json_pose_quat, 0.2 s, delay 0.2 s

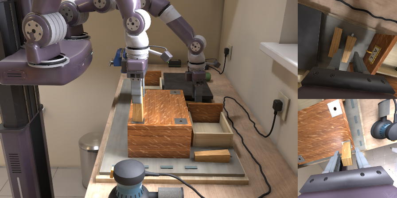R 356 -282 236, 1 -1 -100, -12 -99 1, 47. L 590 32 105, 7 0 -100, 11 -99 1, 38. Base. Camera 390 -1136 589, 0 92 -39, 100 1 1
{"right": {"position": [0.356, -0.282, 0.236], "rotation": [0.004, 0.998, -0.059, 0.006], "gripper": 0.047}, "left": {"position": [0.590, 0.032, 0.105], "rotation": [0.003, 0.998, 0.057, 0.035], "gripper": 0.038}, "base": [0.000, 0.000, 0.000]}

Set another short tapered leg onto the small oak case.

{"right": {"position": [0.356, -0.281, 0.236]}, "left": {"position": [0.593, 0.030, 0.103], "rotation": [0.003, 0.999, 0.005, 0.038]}}
